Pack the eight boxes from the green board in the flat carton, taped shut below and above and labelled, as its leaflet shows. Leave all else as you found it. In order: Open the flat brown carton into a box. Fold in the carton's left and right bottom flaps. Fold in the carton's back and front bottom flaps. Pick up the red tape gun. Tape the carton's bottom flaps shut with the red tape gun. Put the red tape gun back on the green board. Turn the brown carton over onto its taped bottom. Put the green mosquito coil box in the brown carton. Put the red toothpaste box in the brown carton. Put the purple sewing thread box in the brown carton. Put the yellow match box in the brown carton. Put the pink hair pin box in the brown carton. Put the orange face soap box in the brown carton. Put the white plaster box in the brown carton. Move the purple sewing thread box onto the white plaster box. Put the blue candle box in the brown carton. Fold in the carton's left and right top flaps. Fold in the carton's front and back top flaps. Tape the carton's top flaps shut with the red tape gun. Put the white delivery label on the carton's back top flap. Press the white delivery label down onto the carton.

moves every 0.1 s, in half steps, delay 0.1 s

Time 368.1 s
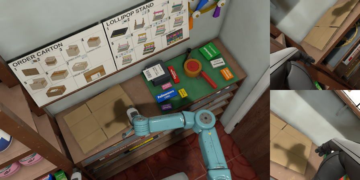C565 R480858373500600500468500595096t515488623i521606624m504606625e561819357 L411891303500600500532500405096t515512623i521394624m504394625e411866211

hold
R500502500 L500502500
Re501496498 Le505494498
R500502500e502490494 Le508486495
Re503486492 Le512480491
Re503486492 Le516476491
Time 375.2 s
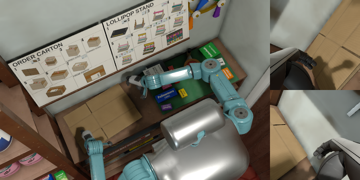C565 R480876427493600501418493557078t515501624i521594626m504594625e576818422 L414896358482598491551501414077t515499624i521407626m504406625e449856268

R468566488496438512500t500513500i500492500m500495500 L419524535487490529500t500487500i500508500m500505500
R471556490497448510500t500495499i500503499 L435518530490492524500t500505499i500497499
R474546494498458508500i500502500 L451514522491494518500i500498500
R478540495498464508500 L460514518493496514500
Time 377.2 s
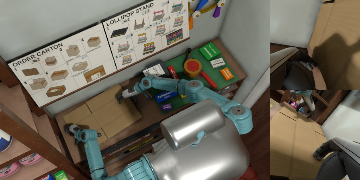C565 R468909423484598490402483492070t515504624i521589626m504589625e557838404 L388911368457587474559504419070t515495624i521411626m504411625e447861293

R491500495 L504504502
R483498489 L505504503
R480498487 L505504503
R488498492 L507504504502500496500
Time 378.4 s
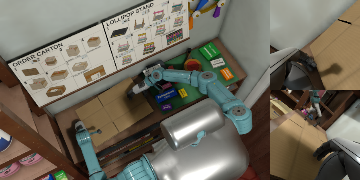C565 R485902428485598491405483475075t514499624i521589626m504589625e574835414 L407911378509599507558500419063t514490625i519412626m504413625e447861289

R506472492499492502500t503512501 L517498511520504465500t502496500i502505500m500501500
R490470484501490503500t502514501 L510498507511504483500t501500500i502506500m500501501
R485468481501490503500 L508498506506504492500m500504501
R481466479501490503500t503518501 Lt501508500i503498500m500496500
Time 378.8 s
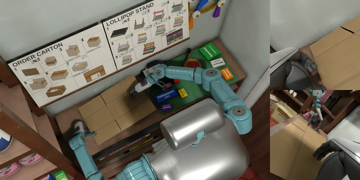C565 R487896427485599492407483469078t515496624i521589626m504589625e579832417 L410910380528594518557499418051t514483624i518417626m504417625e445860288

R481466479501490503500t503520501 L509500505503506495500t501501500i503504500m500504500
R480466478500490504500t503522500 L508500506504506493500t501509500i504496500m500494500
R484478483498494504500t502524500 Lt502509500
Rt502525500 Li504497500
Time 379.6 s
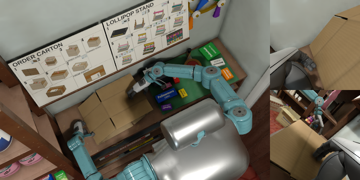C565 R485890424485599492409483462069t516505624i521589626m504589625e578829418 L410910380531593519556498417063t513491624i518412625m504413625e444859289

R490490488498496504500 L512500506505504496500
R490468484500490504500t501517500 L515500510507506490500
R486454479500488504500 L520500513508506488500
R480450474500490504500e492476507 L523500516508506488500
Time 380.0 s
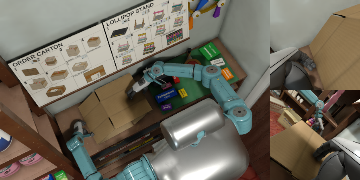C565 R484886423485599492410483459067t516507624i521589626m504589625e578828419 L410910380534592520555498417064t512491624i517412625m504412625e444859289

R472452470499494506500t501513500e488476505 L527500518506506488500
R468458470496498507500t500512500e487484503 L531500518506508488500
R471470474495500506500t500510500 L540500523510506485500
R480480481t500509501 L554500530512504481500
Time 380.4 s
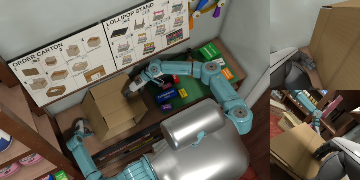C565 R479875418482598491413480456063t516511624i521589626m504589625e576822421 L414909383542588523552497415065t512492624i518412625m504412625e445859291

R484488487498500504500t500506500 L559500530512504477500m500499501
R480496487500500500500t500503500 L553500527512502477500
R471502485502500496500t500501500 L543500522511502479500
R468508484501500494500t499499500m500497500 L530500515510502480500
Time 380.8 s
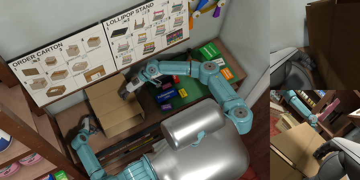C565 R475871415480598491413478456062t516513625i521589626m504591625e574821420 L425909389555578529551496414067t513493624i520411625m505411625e448862293

R473504486t499498500 L516500508508502484500
R486502493501500498500t499497500
R496500498t500497499 L504500500
Rt500497499 L504500502500500500500
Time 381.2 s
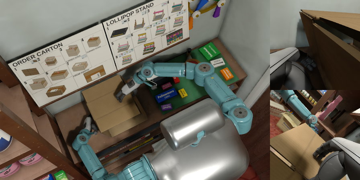C565 R471872413483598491412481456066t515508625i521589626m504589625e568821419 L428909391561572532550496414068t514494624i520411625m504411625e450863295

L502500501
Rt500499500
hold
L499500493t501489500i501510500m500511499
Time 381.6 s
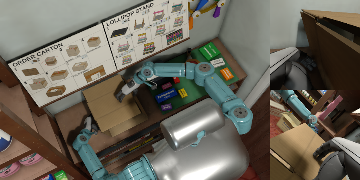C565 R471872413483598491412481456069t515505624i521589626m504589625e568821419 L429909391561572533550496414068t514494624i520411625m504411626e450863295

R495506497 L491496455t502477498i500518499m500515498
R489510495501500498500t500501500 L487494415502502501500t503464494i500526497m500518498
R485512490502500496500 L504494394503504499500t503461488i499526494m500515497
R481512488 L528494396503504499500t499507502i500497501m500499501
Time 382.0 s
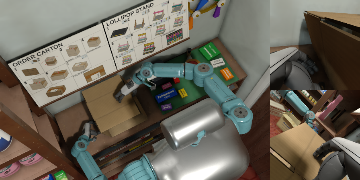C565 R469873412484598492412481456070t515504624i521589626m504590625e567821418 L427908379561572533550497413021t516467621i521433624m504428624e450863287

R488510494t500500501m500500501 L527496433m500496502
hold
R500504500m501499501 Li501495501
Rt500502500i500501500m501499500
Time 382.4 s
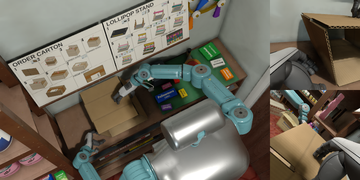C565 R467874411484598492412482456071t515504625i521589626m504591625e564821417 L432907367562572532549498413037t515478624i521426625m504426625e455862273

Rt501508500i500497500m500497500
R500500500500500500500t501516499i500491500m500494499 Lt500501500
Rt501512500i500493500m500495500 L500500500
Rt500505500i500497500m500496500
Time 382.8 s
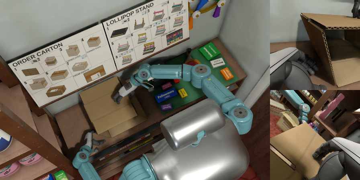C565 R467874411484598492412482456058t516513625i521585626m504587625e564821417 L432907367562572532548497413039t515480625i521426626m504426625e454862274

Rt500503499i500497499m500495500
Ri500496499m500495500
Rt500504500m500495500 L501500498
R491506495501500498500t500505500i500497500m500495500 L511500470502502501500
R480514487503500495500t500505500i500497500m500495500 L528498427
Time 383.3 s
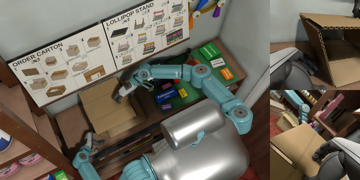C565 R467874411484598492412482456051t516515624i521580625m504583625e564821417 L432907367562572532548497413040t515480625i521426626m504426625e454862273

R465524480504498493500t500505499i500497500m500495500 L543496403504504500500
R455534475504498493500t500503499 L549492404506508501500
R453538474504500493500m500496500 L540490435512516515500
R459536479504502493500m500496500 L525488472519526534500
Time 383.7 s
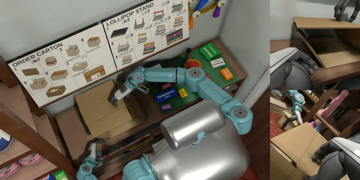C565 R460878407487599493412486455044t516519624i521577625m504580625e555822411 L440906350562571532546501411040t515481625i521426626m504426625e463858258

R498504499501500498500t499487501i500511501m500510500 L516488499525532544500
R549460523499500506500 L516488508527534545500
R589434532496500512500i500509500e616476581 L519488512526534547500
R606434520495500511500t500499500i500499499m500498500 L520488514526534547500
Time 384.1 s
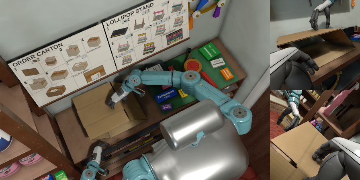C565 R458880406489599494412488455053t515514624i521582626m504582625e555822411 L443905347549581533526522406040t515481625i521426626m504426625e468858254

R604448495498500508500t500496500i500502500m500501500 L516490513525532544500
R563472487502502505500 L509494509517520529500
R522492491i500503500 L503498504
Rm500502500
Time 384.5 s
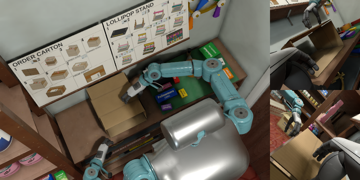C565 R479868408482598494412481456067t515506625i521588626m504588625e578817423 L446902350529587539492543410040t515481625i521426626m504426625e470859255

hold
Rt501500500
R503500499
R527494487503500504500 L504496505505508512500
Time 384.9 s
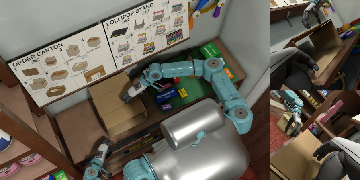C565 R479868408482598494412481456070t514504625i521589625m504589625e578817423 L446902350529587539492543410040t515481625i521426626m504426625e470859255

R558488474510502507500 L510492507514518525500
R572490465520506510500e577466517 L513492509519522530500
R569500457527508514500 L512492508517520529500
R561508450529508513500e567518496 L509494509515518528500
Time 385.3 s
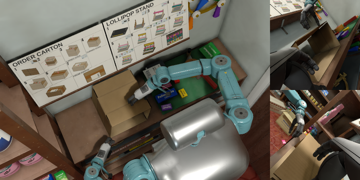C565 R489866404477597502412481456070t515504625i521589625m504589625e590814425 L447901351520587544477548416040t515481625i521426626m504426625e471859255

R560516452533508515500t500503500i500496500m500496500e567570478 L509494509517520529500
R565530461540512518500t500509500i500490500m500490500e575610455 L512492511519524534500
R569544470548514520500t500511500i500488500m500488500e583628430 L514492512521528538500
R563566487550516521500t500510500i500489500m500489500 L515492510524530541500
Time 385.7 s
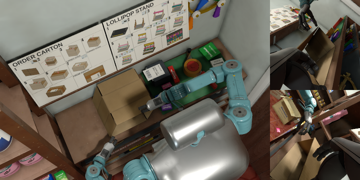C565 R502870395468591527411481458063t515507625i521585625m504585625e605826421 L449900354508585553453550427040t515481625i521426626m504426625e472860256

R553590502550516521500t500508500i500495500m500495500 L512492511526530542500
R536574505536510514500t500503500i500497500m500497500 L514492512525530544500
R517536502517504506500t500503500 L515492514526532547500
Ri500497500m500498500 L513492514527534548500
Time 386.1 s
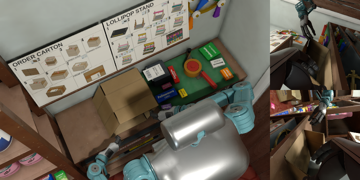C565 R512883395461574555410482461043t515517625i521575625m504576625e620846404 L451898356497576565428543446040t515481625i521426626m504426625e473861257

Rt500501500i500499500m500499500 L512492513527534548500
Rt500501500 L513492514527534548500
R500500500i500501500 L512492515526534549500
L512494515526532549500
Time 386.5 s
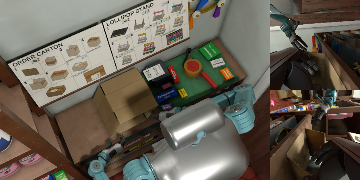C565 R513885395460570559410482461040t515519625i521573625m504574625e621847403 L454895360491557582404518477040t515481625i521426626m504426625e472861259

L511494514527532548500
L508494511519524532500
L503496504508512515500
hold
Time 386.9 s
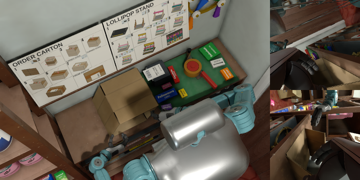C565 R513885395460571559410482461040t515519625i521574625m504574625e621847403 L457893363494539592401488499040t515481625i521426626m504426625e469862260

hold
hold
R486522511497502505500t500505500i500496500m500496500 L482510522497502505500t500495500i500504500m500504500
R470542523495504509500t500511500i500490500m500490500 L467518544495504511500t501494499m500502499
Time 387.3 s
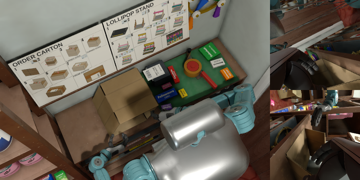C565 R513885396460570559410481461040t515519625i521574625m504574625e621847403 L456893364495539592401486501040t515480625i521426626m504426625e469862260

R465544525496504507500t500506499i500497500m500498500 L465518547495502509500t501482496i499511498m500506499
R470534523t501518495i500489497m500494498 L473514536t500497500i500504500m500504500
R474528520t500503500i500496500m500496500 L478510529499500502500t500499501i500504500
R476524521t500506499i500494499m500496499 L481508528t500502502i500502501m500504501
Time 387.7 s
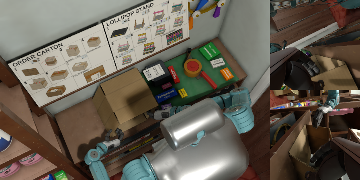C565 R506894401459570558410477464018t516533623i521564624m504567624e617851400 L450896373495541591402481503022t515470623i521434625m504432625e462864269

R481516515t501512496i499491497m500495498 L487506520t500498500i500504500m500504500
R492508507t499500501i500499501m500497501 L495504511t500496500i500505500m500505500
R497504501t499495502i500500502 Lt500496500i500505500m500505500
R499504502t499490503i501507502m500498502 L499500502t500496500i500505500m500505500
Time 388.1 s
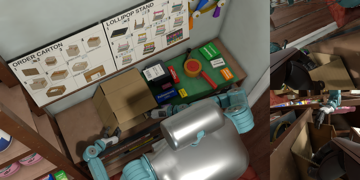C565 R503897403459570558410477464008t516538622i521559624m504562625e614852400 L447898376495541591402481503017t515469624i521438625m504436625e460864274

R496504503m500495500 L496500503t500496500i500505500m500505500
Rm500494500 L496502503t500496500i500505500m500505500
R497502501m500494500 L498502504t500496500i500505500m500505500
R497500501m500494500 L499498502498500499500t500496500i500506500m500505500
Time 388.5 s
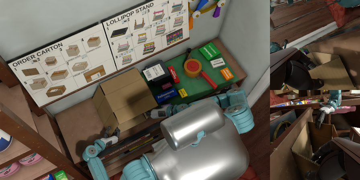C565 R502897404459570558410477464016t515530624i521565625m504557626e613853400 L447898377495541591402481503007t515465624i521443626m505443625e460864274

R500484500498502499500t500504499i500498500m500498499 L503480499493500496500t500501500i500500499m500505500
R505462498495502497500t502519494i499489496m501495496 L506458496486500493500t500494498i500505498m500502499
R510434494493504496500t503532486i499480492m501491494 L509432496475500487500t502479492i499513495m500505497
R511410492490508493500t504535482i499478490m501489494e494458542 L512408495466500483500t504465484i498521490m500509494
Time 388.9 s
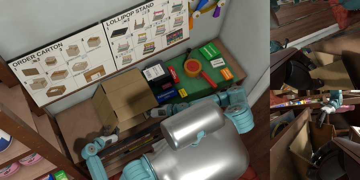C565 R503892403460572557409477465002t516538622i521558623m504552624e613851402 L448892376496548588401485504004t515465625i521447625m504446626e457863274

R512390495488510487500t503528485i499485493m500488494e482446554 L514386498458500476500t505461479i498523488m500512493
R512380499488508485500t503527486i498486494e471438557 L514376503451498468500
R510382503487506482500m501487493e462432557 L512380508447496464500i498523487
R509392509487506478500t504529485i499485493m504486492e457426554 L510390512446494461500t505464480
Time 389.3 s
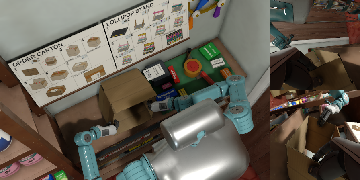C565 R506872402469578554406482472000t515541621i520554622m501552624e610841412 L450872375504570572400501504000t515461624i521449625m503447624e443856281

R508408515484502474500i500484493m504485492 L508406520447492459500
R504422522476496472500 L505424525445488458500
R502440530463490468500 L502444530444486460500
R499456538450488466500 L501460534444482460500
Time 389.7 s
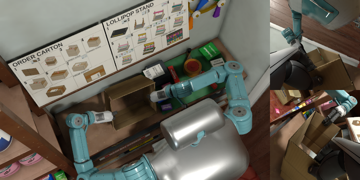C565 R508852405486591540404498473000t516541622i517554622m504552625e603824422 L453851378526590536406532489000t515461624i520449625m502447624e431847299

R495472540443486466500t503529485m501484490 L500478536444478460500
R494488542443484466500 L497494537445476463500
R494502538447482471500 L496508534451478468500
R495514531457484478500 L496516529461480476500
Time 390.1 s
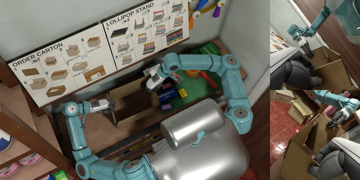C565 R508847412506600505408508462000t516541622i517553622m504552625e596815425 L453847384545589507418545463000t514461624i520449624m502447624e429843313

R497512519475490487500 L500512518476486486500
hold
hold
hold
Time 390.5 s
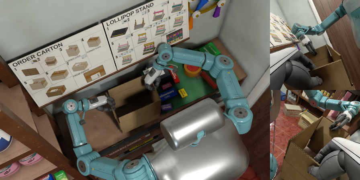C565 R508849415517597485412508453000t516541622i517553622m504552625e588815425 L453849388555583495428545447000t514461624i520449624m502446624e430843317

hold
R494506508498496499500t502529485m501483490 L499504497498494499500
R491510513495490497500 L500508496495490497500
R493514510496492498500 L502514496
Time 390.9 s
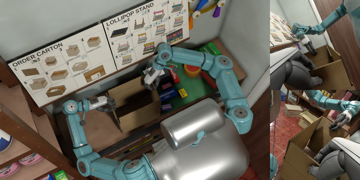C565 R508850416518597484413508451000t516541622i517553622m504552625e587815425 L453850387555583496429544445000t514461624i520449624m502446625e430843316

R495516504 L501516498
R500516500 L502516501
R500514500t501523489i502487494m501487492 L502512501t505472487i499518491m502510495
R498508499501500503500t500508497i501496499m501496498 L504506502502500501500t501490497i500506498m501503499
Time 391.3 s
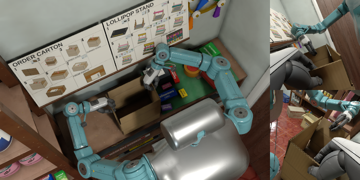C565 R507853417519597484415508448000t516541622i517553622m504552625e585817424 L454853387556583496431544443000t514461624i520449624m502446624e431844314

R495502497501502507500t500499500i500501500m499500500 L507502504503500504500t500501500i500499500m500499500
R492498494502504514500i499503500m498502500 L517496506507500513500t500501500i500499500m500499500
R488494492504506522500t500500499i499503500m499503500 L525490508511502522500t500501499i500499499m499498499
R483492489502508530500t500500499i499503500m499503500 L531486509516504526500t500501499i500498499m500498499
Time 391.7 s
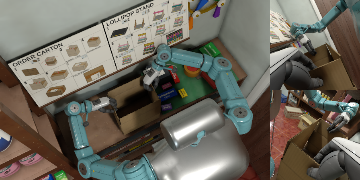C565 R506853416514598484414504450001t516537623i518554622m504552625e587818424 L455853388552585498429542444003t514464624i521447625m502445625e431845314

R480490487502508535500t500497499i499507501m499507500 L537486512519506525500t500502499i500493500m500494500
R479490485502508537500t500495500i501511502m500510500 L540490514520506523500t501506499i500488501m501490501
R477492484501508538500t500497500i503510503m500510500 L542492515519506521500t502503499i500489501m501491501
R477498484498506535500t501501500 L540500514517506511500m501494501
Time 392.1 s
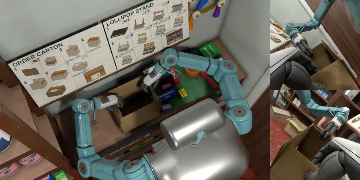C565 R501851414487598486412482455024t515523624i517563623m503562625e594823423 L462851391533594509418533453025t514479625i521438625m503437625e431844315

R474506485496502529500i503501501 L536508514515506501500t502493499m501498500
R470520485496500521500t501508499m501501500 L533520515t502490499
R471530483497500510500t501506499i501498500m501498500 L531528514505500496500t501493499i500502500m501502500
R482540491t501509499m501499500 L520540510t500489498i500504499
